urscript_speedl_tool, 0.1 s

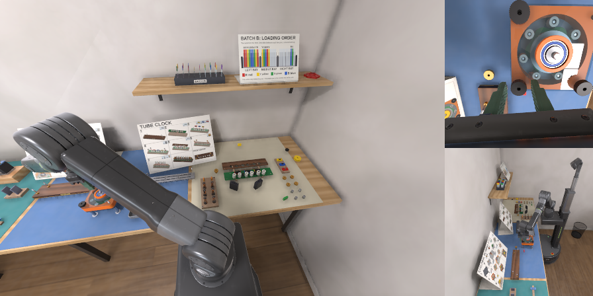R -631 613 429, 1 100 0, 24 0 -97, 39. Base. Head -9 41. Camera 723, 0 66 75, 100 0 0

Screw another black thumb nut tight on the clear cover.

speedl(in_tool([0.000, 0.000, 0.000, 0.00, 0.01, -1.20]), a=5)
rq_move(165)
set_base([0.000, 0.000, 0.00])
set_head([0.00, 0.00])
